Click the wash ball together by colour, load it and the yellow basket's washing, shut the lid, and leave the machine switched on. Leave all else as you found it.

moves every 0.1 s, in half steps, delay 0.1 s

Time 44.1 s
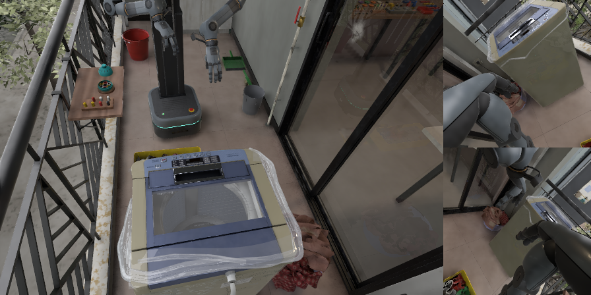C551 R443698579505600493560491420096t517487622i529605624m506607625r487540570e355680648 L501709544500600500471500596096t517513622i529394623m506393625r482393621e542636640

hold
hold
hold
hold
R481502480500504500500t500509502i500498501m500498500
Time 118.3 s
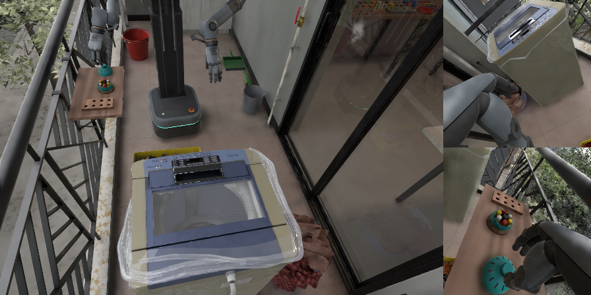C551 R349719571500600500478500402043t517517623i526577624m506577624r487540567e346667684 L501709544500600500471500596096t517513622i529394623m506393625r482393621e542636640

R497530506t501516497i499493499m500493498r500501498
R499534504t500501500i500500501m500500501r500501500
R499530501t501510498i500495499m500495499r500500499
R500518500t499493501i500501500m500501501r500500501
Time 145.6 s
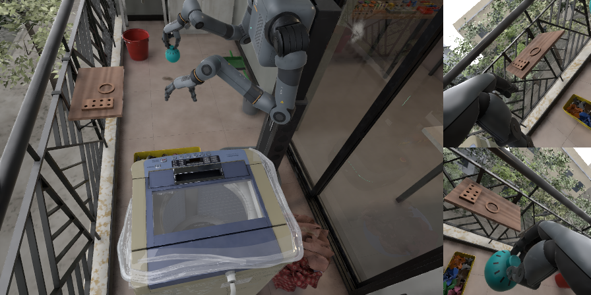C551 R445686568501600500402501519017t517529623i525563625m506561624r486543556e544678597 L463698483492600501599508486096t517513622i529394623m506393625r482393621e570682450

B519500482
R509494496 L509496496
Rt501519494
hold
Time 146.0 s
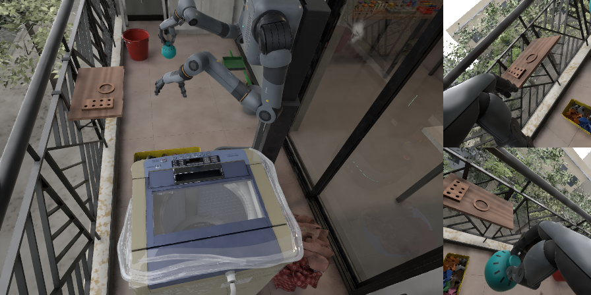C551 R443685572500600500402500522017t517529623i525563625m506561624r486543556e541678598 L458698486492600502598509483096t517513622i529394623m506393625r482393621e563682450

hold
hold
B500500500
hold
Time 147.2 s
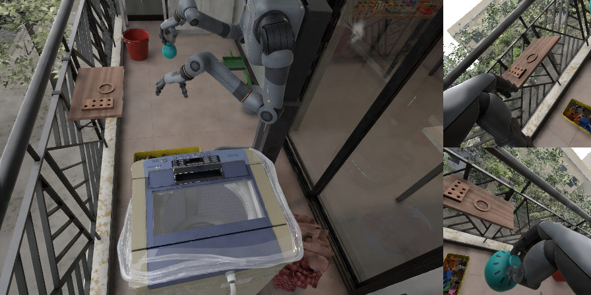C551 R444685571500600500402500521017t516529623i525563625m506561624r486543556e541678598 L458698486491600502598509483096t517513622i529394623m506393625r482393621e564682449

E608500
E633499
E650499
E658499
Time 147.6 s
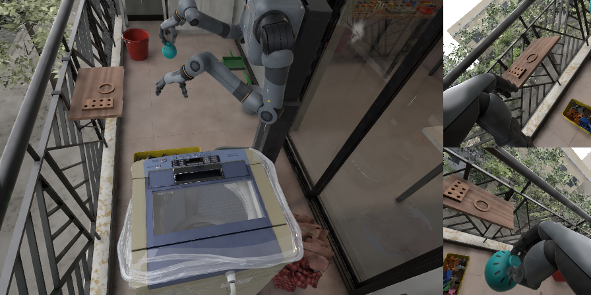C551 R444685571500600500402500521017t516529623i525563625m506561624r486543556e541678598 L458698486491600502598509483096t517513622i529394623m506393625r482393621e564682449

E657500
E647500
E629500
E603500
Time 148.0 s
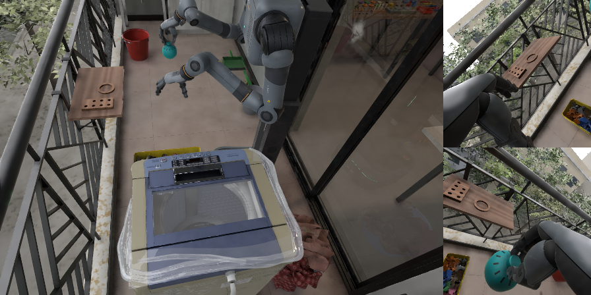C551 R444685571500600500402500521017t516529623i525563625m506561624r486543556e541678598 L458698486491600502598509483096t517513622i529394623m506393625r482393621e564682449

E572500
hold
hold
hold
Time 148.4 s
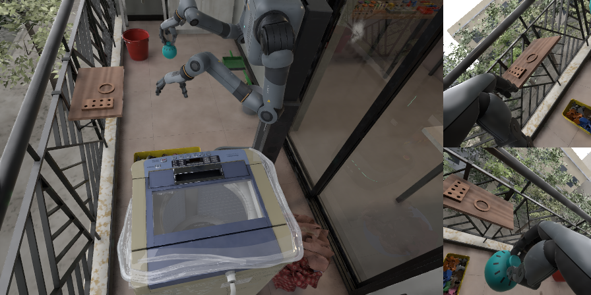C551 R444685571500600500402500521017t516529623i525563625m506561624r486543556e541678598 L458698486491600502598509483096t517513622i529394623m506393625r482393621e564682449

hold
hold
Rt501518495i499490497m500490495
hold
hold
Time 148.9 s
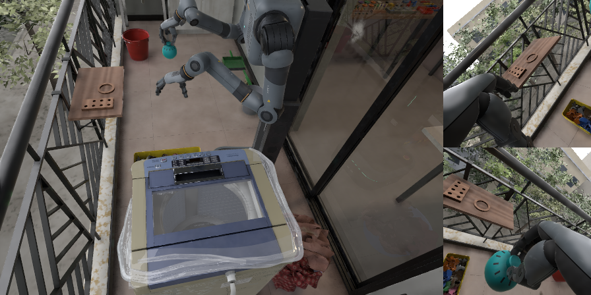C551 R444685571500600500402500521017t516528623i525563625m506561624r486543556e541678598 L458698486491600502598509483096t517513622i529394623m506393625r482393621e564682449

hold
L502502501501500498500e496498486
L502506501504500497500e490498472
L503510499505500496500e486496463
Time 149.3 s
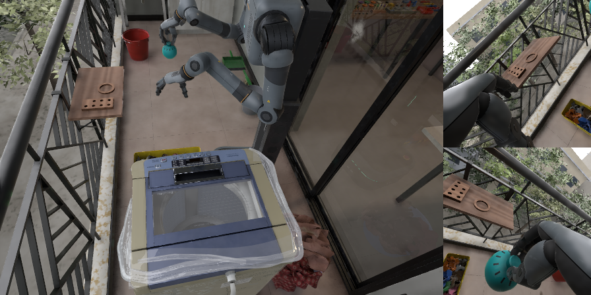C551 R444685572500600500402500521017t516528623i525563625m506561624r486543556e541678598 L459698486492600502598508483096t517513622i529394623m506393625r482393621e563682448

L504512497505500491500e481492454
L505512496506500489500e475488444
L506516492507498488500e472484433
L508520486506494485500e467476426
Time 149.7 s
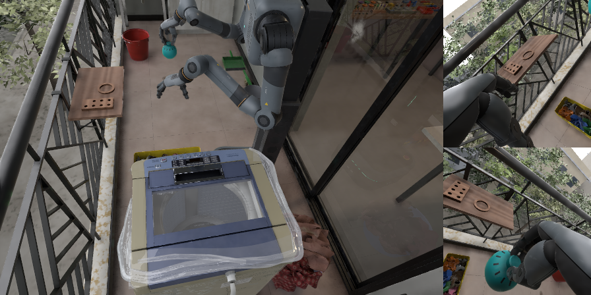C551 R444685571500600500402500521017t516528623i525563625m506561624r486543556e541678598 L460701486499600506599502484096t517513622i529394623m506393625r482393621e559681438

L507522479505492482500e464468422
L509522471504488480500e463458417
L508522459502482479500e461448416
L509524448503474477500e459438415
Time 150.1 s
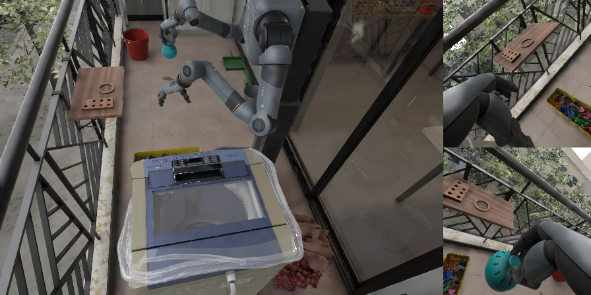C551 R444685571500600500402500521017t516528623i525563625m506561624r486543556e541677598 L462706479514599510599487494096t517513622i529394623m506393625r482393621e550671417

L509522437502468474500e461428416
L505516426501460473500e462418423
L503510413500452475500e467408430
L502504402496444478500e471400435
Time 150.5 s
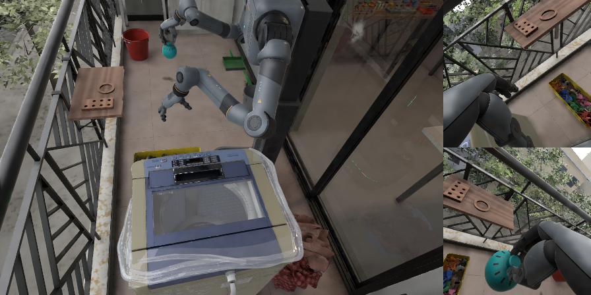C551 R444685571500600500402500521017t516528623i525563625m506561624r486543556e541678598 L464710463528594518592468523096t517513622i529394623m506393625r482393621e542653399

L503496393494438481500e478396443
L501486387493434483500e484394453
L501474383491432486500e492394464
L501466383489432492500e498398474
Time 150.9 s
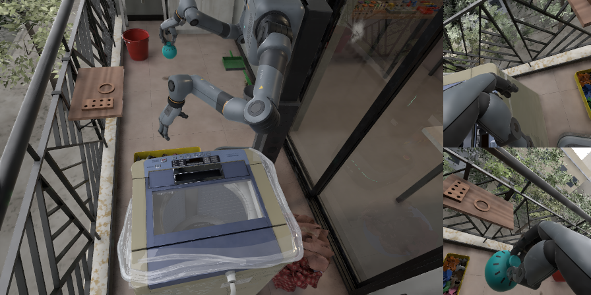C551 R444685571500600500402500521017t516528623i525563625m506561624r486543556e541678598 L464707439529592528565460564096t517513622i529394623m506393625r482393621e538630389

L504458386487432495500e503400481
L506452395488434498500e511406488
L507450402490436502500e514414496
L509450410489440503500e516424500
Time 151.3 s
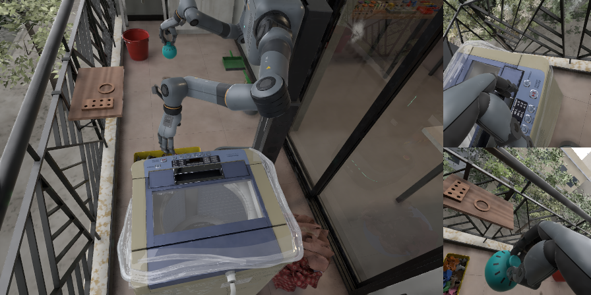C551 R444685571500600500402500521017t516528623i525563625m506561624r486543556e541678598 L465698418517594531529465589096t517513622i529394623m506393625r482393621e540613386

L511452420488446505500e520436501
L512456434490454506500e518448505
L512462448493462505500e515458506
L510470460495470504500
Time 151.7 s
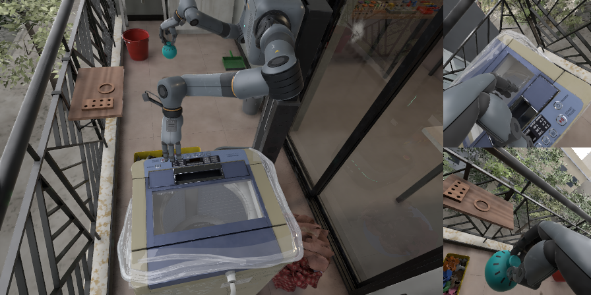C551 R444685571500600500402500521017t516528623i525563625m506561624r486543556e541678598 L467687400499596527490473596096t517513622i529394623m506393625r482393621e544596387

L506478472496480503500
L504488484497490501500
hold
L501498498500500500500
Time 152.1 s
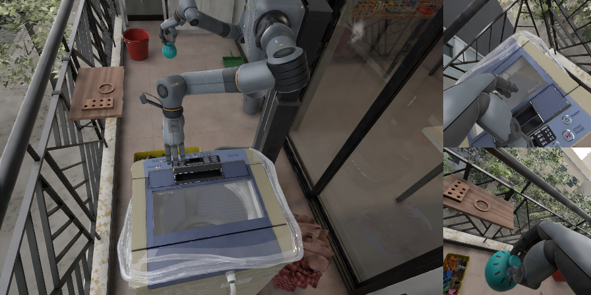C551 R444685571500600500402500521017t516528623i525563625m506561624r486543556e541677598 L468684396495597525481474595096t517513622i529394623m506393625r482393621e546593388

L500500500
hold
L502504501t500498501i500502501m500503500r500503500
L508518502t500492502i499508501m500508500r501508500
L516532504t500489501i499511501m500512500r501512500
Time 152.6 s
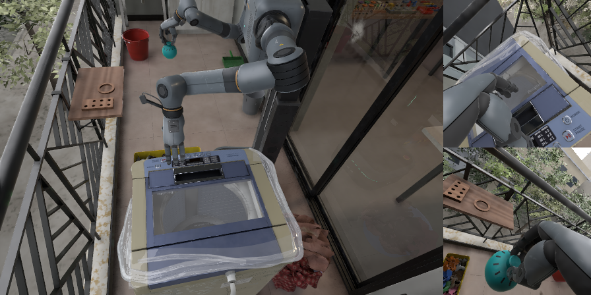C551 R444685571500600500402500521017t516528623i525563625m506561624r486543556e541677598 L468684396495597525481474595096t517512622i529394624m506393625r482394621e546593387

L520540504t500490501i499511500m500512500r501512500
L520542506t500488500i499511500m500512500r501512500
L520544506t500497500i500502500m500501500r501506500
L518542505t500485501i499508501m500504500r500506500
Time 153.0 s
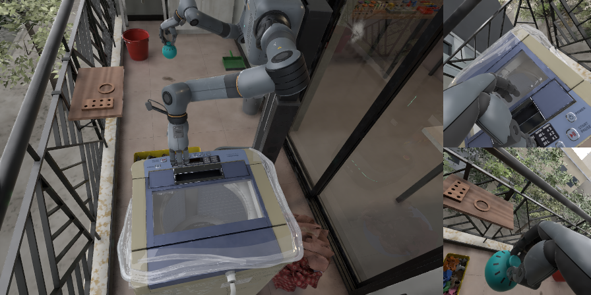C551 R444685571500600500402500521017t516528623i525563625m506561624r486543556e541677598 L472694397495597525481474595072t517498624i528410625m506409625r484410621e546596387

L519542503t500497500i500504500m500504500
L520542504t500493500m500503500
L520542504t501482498i499510499m500507499
L520542504t500500499i500501500m500501500
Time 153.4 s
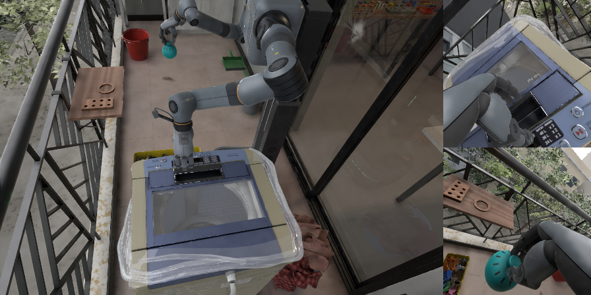C551 R444685571500600500402500521017t516528623i525563625m506561624r486543556e541677598 L476703398495597525482474595061t517491624i527415625m506412625r484414621e546601386

L519542503500498500500t500504500i500498500m500501500
L516536504t499511500
L511520501
L504506502
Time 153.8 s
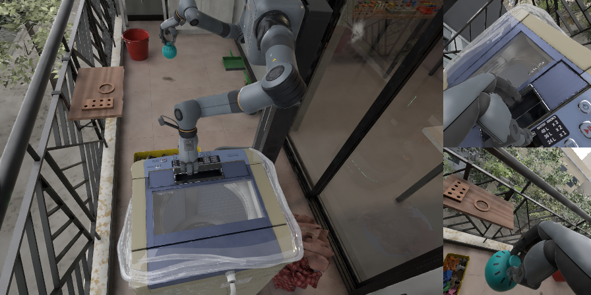C551 R444685571500600500402500521017t516528623i525563625m506561624r486543556e541677598 L480712399495597525481474595061t517491624i527414625m506414624r484414621e546605386

hold
hold
L498516504
L496534507
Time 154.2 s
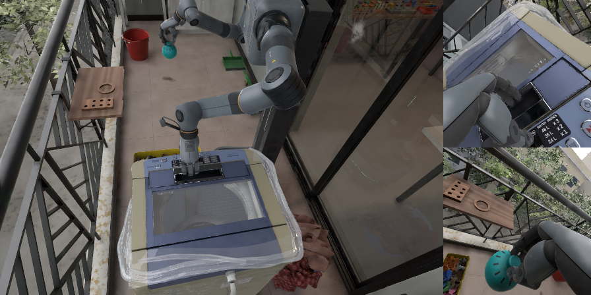C551 R444685571500600500402500521017t516528623i525563625m506561624r486543556e541677598 L480712399495597525481474595062t517493623i527414625m506414624r484414621e546606386

L497544510e486536501
L497542510e486534501
L495534509
L500526509502500501500
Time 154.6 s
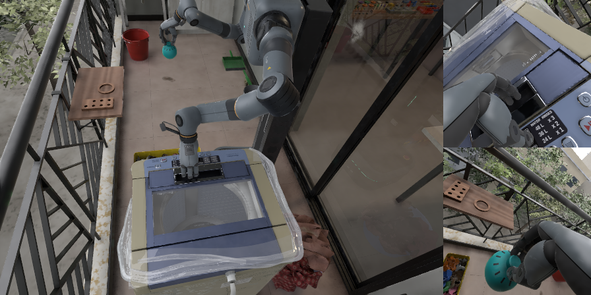C551 R444685571500600500402500521017t516528623i525563625m506561624r486543556e541678598 L479721401495597526481474595062t517493623i527414625m506414624r484414621e543614386

L500520509
L500518509502500501500
L500512504
hold
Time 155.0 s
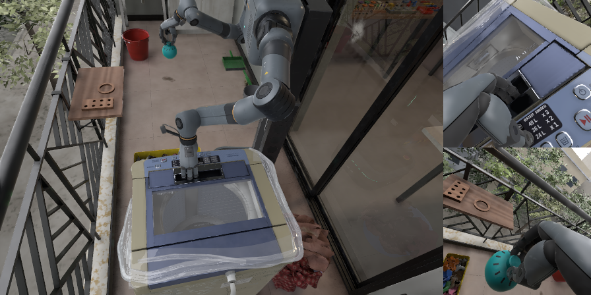C551 R444685572500600500402500521017t516528623i525563625m506561624r486543556e541678598 L479725403495596526481473594062t517493623i527414625m506414624r484414621e542617386

L501502498
Rt503519495
L501502498502500501500t500496500i500503500m500502500r500503500
L499502497506500501500t500494500i499508500m500505500r501508500
L500500496508500502500t500494500i499510500m500505500r500505500
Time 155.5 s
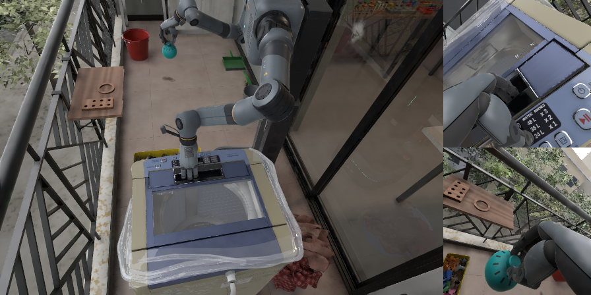C551 R444685572500600500402500522017t517528624i525563625m506561624r486543556e541678598 L479726403494596527481472594059t517491623i527415625m506416624r484415621e543617386

Lt500495500i500505500m500505500r500505500
Lt500496500i500499500m500504500r500500499
Lt500496500m500503500r500499500
L500500500502500501500t500498500i500503500m500501500r500501500
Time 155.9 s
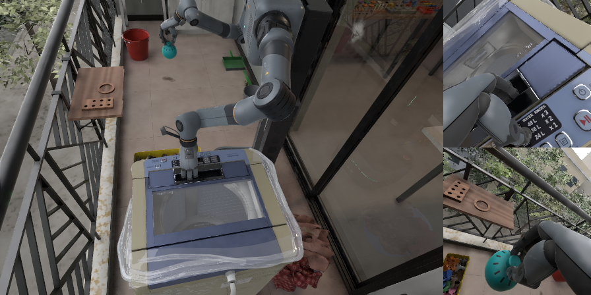C551 R444685571500600500402500521017t517528624i525563625m506561624r486543556e541678598 L479726402494595530481470593048t517486623i527421625m506422624r484420621e543616386

Lt501487498i499511499m500503499
Lt502476495i499517497m500507498r500503500
L499496502i499515497r500503500
L500480504504502500500r500504500
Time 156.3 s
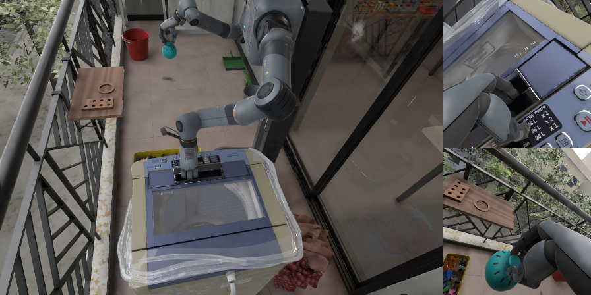C551 R444685571500600500402500521017t517528624i525563625m506561624r486543556e541678598 L479726402494595530481469593026t518469621i526426624m506427623r485421621e543616386

L500460504508502502500t499515503i500501500m500498501r500505500
L501446503508500502500t498520504i500500501m500498502
Rt501519494 L501438503510500503500t498522504i500501501
L501434498512500504500t499507501m500499501r500504500
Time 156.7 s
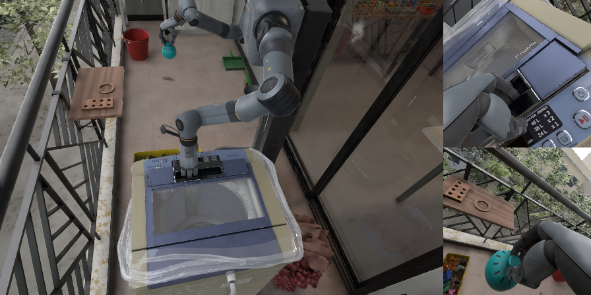C551 R443685571500600500402500521017t517528624i525563625m506561624r486543556e541678598 L479719402493593536481463591037t517479623i526424625m506426625r485423621e546606386

L502430492512500502500t500499500
L504426488512500502500i500505499r501506499
L504420484514500503500t500497500i499506499r501506498
L506418480517500502500m500501500r501507498
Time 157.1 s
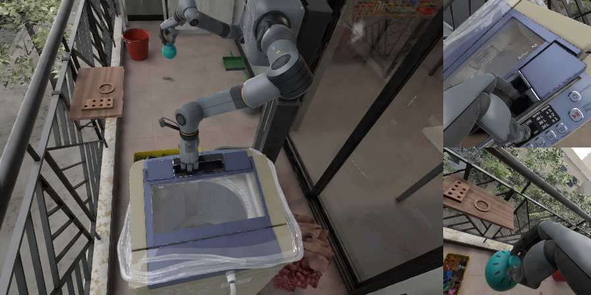C551 R443685571500600500402500521017t516528623i525563625m506561624r486543556e541678598 L479704400490588546483453587040t517481624i526424625m506425625r485424622e550589388

L506418476517500502500i499506499m500501499
L507424474514500503500r501507498
L506428472512500502500
L507432470511500501500i499506499
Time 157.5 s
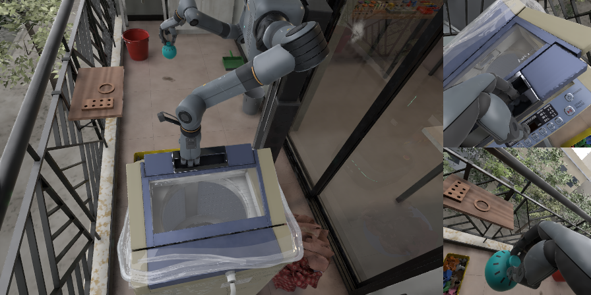C551 R444685571500600500402500521017t516528623i525563625m506561624r486543556e541678598 L480688395488582556484442580038t517480624i526425625m506426625r485425621e555576394

L508432468509502500500r501507499
L508436464507502499500i499506499
L509438462507500499500i499507499
L510440460507500499500r501507498
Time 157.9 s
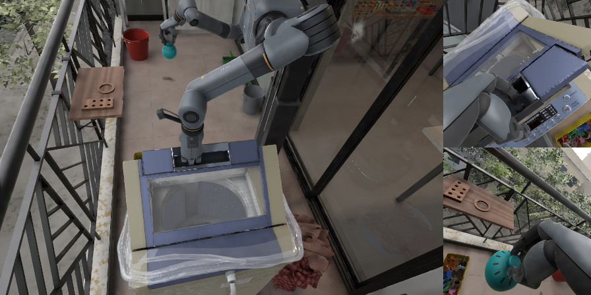C551 R443685571500600500402500521017t516528623i525563625m506561624r486543556e541678598 L482675388487577563486436576038t516480624i526426625m506426625r485425621e559570398

L508444459507500499500
L507450461504500500500i499507498
L508454464503500499500r501508498
L509456462503500499500
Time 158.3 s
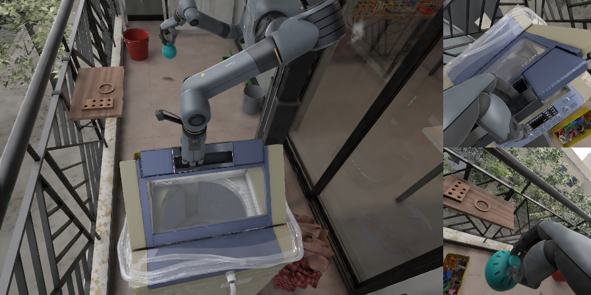C551 R444685571500600500402500521017t516528623i525563625m506561624r486543556e541678598 L484664379486573567486432572038t516480624i526426624m506426624r485426621e561569399

L509460462
L508462464
L508464464499500497500i499507499
L508466464
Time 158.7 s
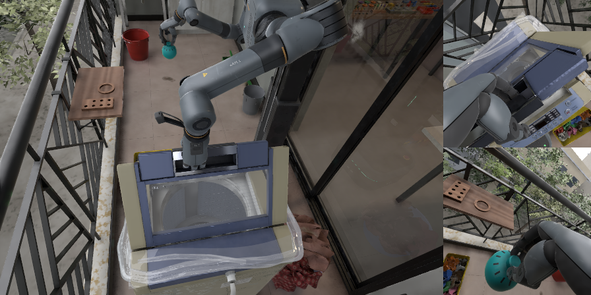C551 R443685571500600500402500521017t516528623i525563625m506561624r486543556e541678598 L485658371486572568487430570038t516480624i526426624m506426624r485426621e562569399

L508468464498500499500
L508470464i499508500
L508472464r501508498
L508472464
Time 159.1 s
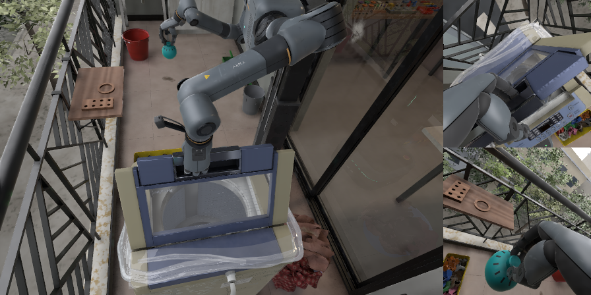C551 R444685571500600500402500521017t516528623i525563625m506561624r486543556e541678598 L487652362486571569487430570038t516480624i526426625m506426624r485426621e561571398

L507474461
L507474461r501509498
L509476462
L506478463i499508498
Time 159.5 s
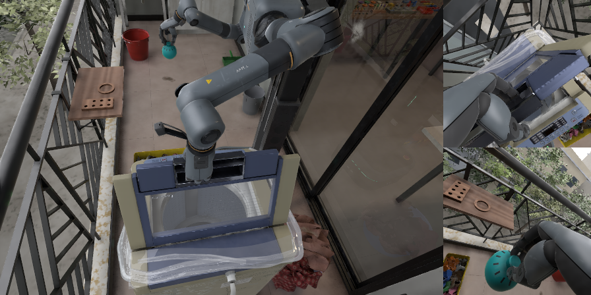C551 R444685571500600500402500521017t516528623i525563625m506561624r486543556e541678598 L489649354485571569487429570038t516480624i526426625m506426624r485426621e559573396

L507478465
L504482480
hold
L500488500r501507498
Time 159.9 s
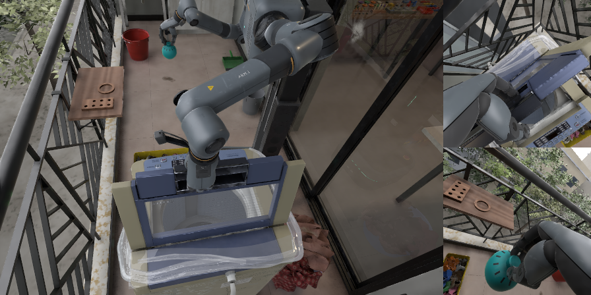C551 R444685571500600500402500521017t516528623i525563625m506561624r486543556e541678598 L490647348485571569487429569037t516480624i526427624m506426624r485427621e558575395

hold
Lt500496500i500503500m500503500r500505499
L501488494t500494500i500501500m500505500r500502500
L502490488495500497500i500501500r500501500
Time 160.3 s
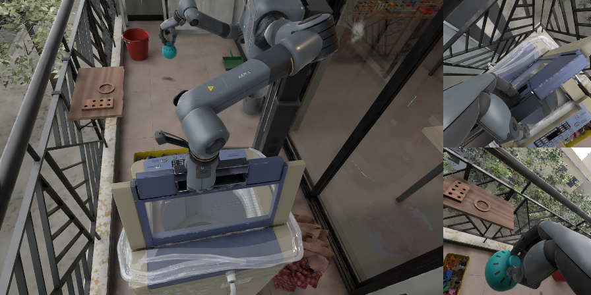C551 R444685571500600500402500521017t516528623i525563625m506561624r486543556e541678598 L490647347485571569487429569036t516479624i526426625m506427625r485426621e558575395

L504492484493500496500t501496499i500503500m500501500
L504494484t501487496i499510498m500503498r500504499
L503496481495500497500t502477492i499516496m500507497r500506498
L504496480492500498500t503473490i498519495m500509496r501507498
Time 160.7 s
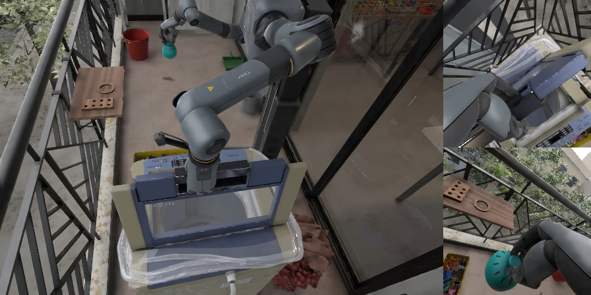C551 R444685571500600500402500522017t516528623i525563625m506561624r486543556e541678598 L491646344486572568486431571029t517472623i526425625m506428625r485425622e557577394

L506496472490500497500t503472489i498519495m500509497
L508496464487500495500
L508498455482500495500t503475490r500506499
L509498453480500496500t503477491
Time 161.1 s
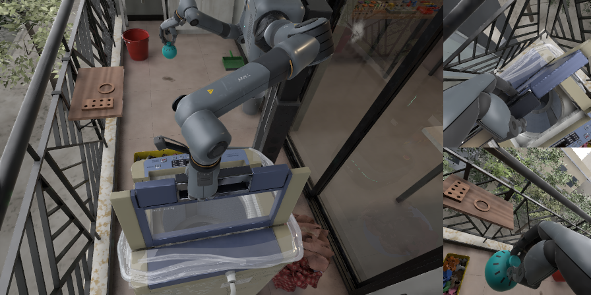C551 R444685571500600500402500522017t516528623i525563625m506561624r486543556e541678598 L492646338487577562485436576021t516468621i526428623m506432623r485427621e555578393

L508500459480500496500t503480493i499517497m500504499r500506499
L508500464482500495500t503482494i499518497m500505499
L505500469482500495500t503484495i499516497r500505499
L506500472482500495500t502488497i499513498m500502500
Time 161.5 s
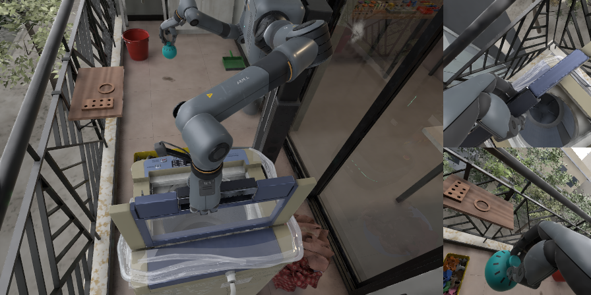C551 R444685571500600500402500521017t516528623i525563625m506561624r486543556e541678598 L494647330489584554484445582016t517465620i526430624m506434623r485429621e555579393

L506498472481500497500t502492498i499509498m500500501
L506498472481500497500t501497500i500506499m500498501r500502500
L505498473482500495500t501500501i500504500m500497501
L505498478484500496500t500503501i500502500
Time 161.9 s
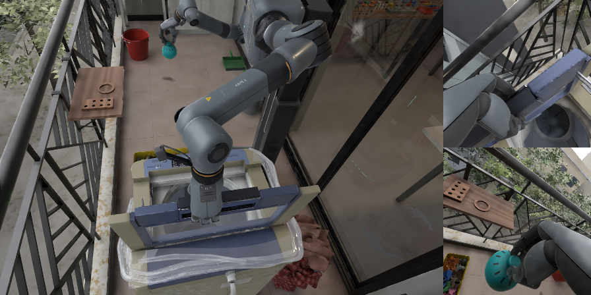C551 R444685571500600500402500521017t516528623i525563625m506561624r486543556e541678598 L495648323491590542482457588017t517466622i526431624m506434624r485430621e555579393

L503496486t500504501i500501500m500498500
Lt500504500m500498500
L502496501496500498500t500503500i500500499
L502496501
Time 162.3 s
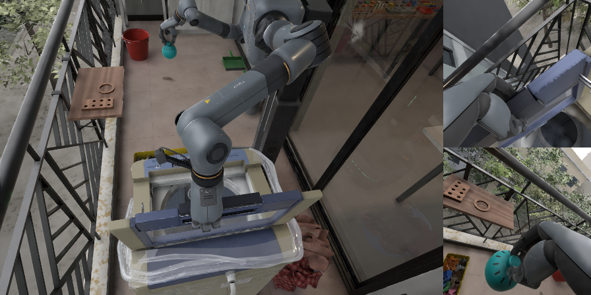C551 R444685571500600500402500521017t516528623i525563625m506561624r486543556e541678598 L495649320492592538482461590023t517470623i526430625m506432624r485430621e554579393

Lt500503501i500502500m500501501
Lt500507501i500498501m500497501r500497499
L503494499494500499500t500513501i501492501m500491501r499491499
L502490496490500497500t500516500i501485500m500486500r499489499
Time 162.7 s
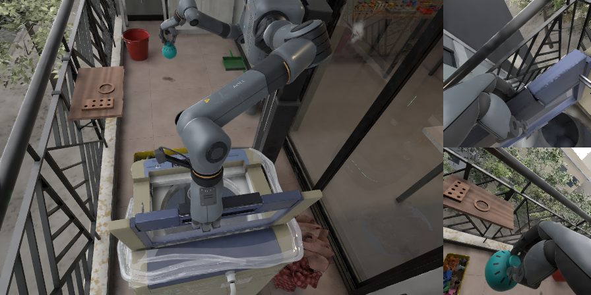C551 R444685571500600500402500522017t516528623i525563625m506561624r486543556e541678598 L495648320492593537482463591030t517475623i526429625m506430625r485428621e555579393

L504474497490500497500t500512500r499488500
L504458497492500498500i501494500r499493500
L503448495492500498500r500497500
L501444494492500498500i500502500
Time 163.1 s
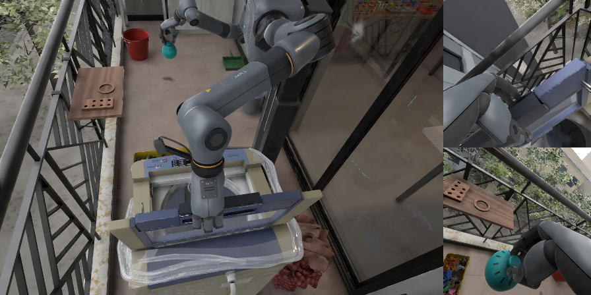C551 R444685571500600500402500522017t516528623i525563625m506561624r486543556e541678598 L496640319494596529481470594056t517489624i527416625m506417625r484416621e556575395

L501442494490500497500r500501500
L502444496490500497500
L502450496492500498500
L502458496494500499500
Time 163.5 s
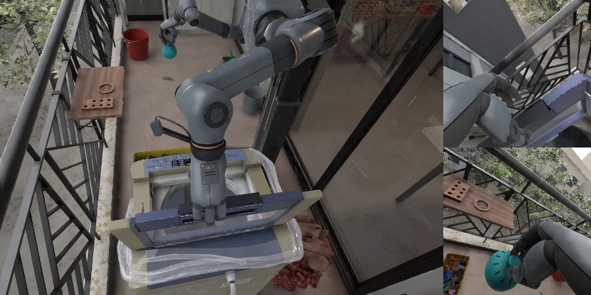C551 R444685571500600500402500521017t516528623i525563625m506561624r486543556e541678598 L496628317496597522481477595056t517490624i527417625m506417625r484417621e558573396

L501476498
hold
hold
hold
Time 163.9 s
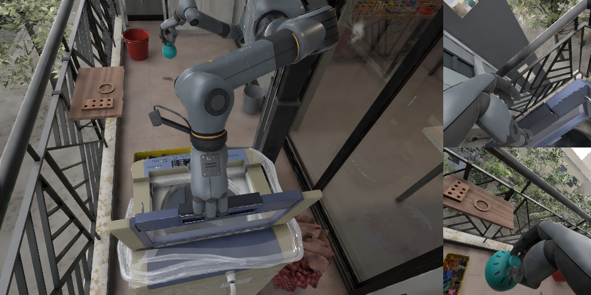C551 R444685571500600500402500521017t516528623i525563625m506561624r486543556e541678598 L496625317496598521480479596056t517490624i527417625m506417625r484417621e558572397

R504498480496500498500 L489498526505508503500t500503500i500497500m500497500r500497500
R507498461495498497500 L477494556512516507500t500508500i501492500m500492500r499492500
R507500452493498496500 L469490576518520509500t500514500i501486500m500486500r499487500
R508500450491498495500 L462490589521524511500t500517500i502483500m500483500r499487500
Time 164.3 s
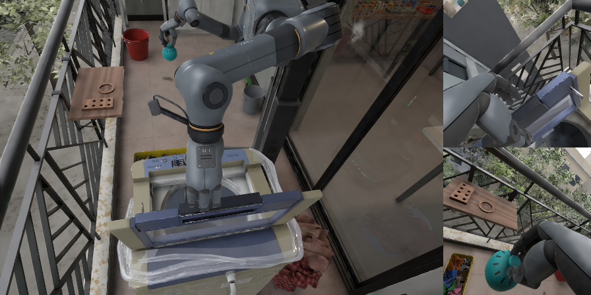C551 R445685566501600498402502521017t516528623i525563625m506561624r486543556e540678596 L493624325495596527489473595065t517494624i527412625m506412625r484412621e559571398

R508500450491498495500 L458488596522526510500t500515499i501489500m500485500r499488500
R508500450493498496500 L458490596524528510500i501494499
R508500450493498496500 L458496596524528510500i500497499r499494500
R507498449490498497500 L457502597524526510500
